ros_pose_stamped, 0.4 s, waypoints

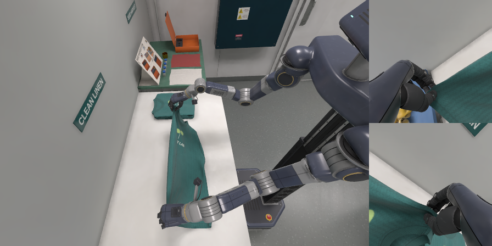R 636 -317 246, 25 0 -97, 97 0 25, 0, tips 17 44 122, 22 60 125, 4 58 125, -12 54 122, -28 55 110. L 645 289 245, 25 0 -97, -97 1 -25, 0, tips 17 -45 122, 21 -60 125, 4 -58 125, -13 -53 122, -28 -56 109. Base. Camera 539 427 1030, 4 -62 -78, -100 1 -5
right_pose: {position: {x: 0.6363, y: -0.3168, z: 0.2462}, orientation: {x: 0.703, y: 0.700, z: 0.088, w: 0.087}}
right_gripper: {position: 0.0001}
right_thumb: {thumb_x: 0.0170, thumb_y: 0.0440, thumb_z: 0.1217}
right_index: {index_x: 0.0219, index_y: 0.0598, index_z: 0.1255}
right_middle: {middle_x: 0.0045, middle_y: 0.0583, middle_z: 0.1252}
right_ring: {ring_x: -0.0124, ring_y: 0.0542, ring_z: 0.1218}
right_little: {little_x: -0.0275, little_y: 0.0554, little_z: 0.1096}
left_pose: {position: {x: 0.6449, y: 0.2888, z: 0.2451}, orientation: {x: -0.699, y: 0.704, z: -0.086, w: 0.089}}
left_gripper: {position: 0.0000}
left_thumb: {thumb_x: 0.0165, thumb_y: -0.0447, thumb_z: 0.1217}
left_index: {index_x: 0.0209, index_y: -0.0595, index_z: 0.1253}
left_middle: {middle_x: 0.0042, middle_y: -0.0579, middle_z: 0.1249}
left_ring: {ring_x: -0.0129, ring_y: -0.0535, ring_z: 0.1218}
left_little: {little_x: -0.0280, little_y: -0.0558, little_z: 0.1091}
base: {forward: 0.0000, left: 0.0000, turn_left: 0.000}

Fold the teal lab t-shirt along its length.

right_pose: {position: {x: 0.6454, y: -0.3158, z: 0.3077}, orientation: {x: 0.700, y: 0.698, z: 0.107, w: 0.106}}
right_gripper: {position: 0.0000}
right_thumb: {thumb_x: 0.0192, thumb_y: 0.0660, thumb_z: 0.1106}
right_index: {index_x: 0.0203, index_y: 0.0429, index_z: 0.1185}
right_middle: {middle_x: 0.0042, middle_y: 0.0511, middle_z: 0.1214}
right_ring: {ring_x: -0.0123, ring_y: 0.0534, ring_z: 0.1215}
right_little: {little_x: -0.0274, little_y: 0.0563, little_z: 0.1096}
left_pose: {position: {x: 0.6514, y: 0.2914, z: 0.3070}, orientation: {x: -0.697, y: 0.701, z: -0.108, w: 0.108}}
left_thumb: {thumb_x: 0.0185, thumb_y: -0.0665, thumb_z: 0.1106}
left_index: {index_x: 0.0200, index_y: -0.0430, index_z: 0.1188}
left_middle: {middle_x: 0.0046, middle_y: -0.0504, middle_z: 0.1216}
left_ring: {ring_x: -0.0129, ring_y: -0.0534, ring_z: 0.1218}
left_little: {little_x: -0.0279, little_y: -0.0558, little_z: 0.1092}
base: {forward: 0.0001, left: 0.0000, turn_left: 0.000}
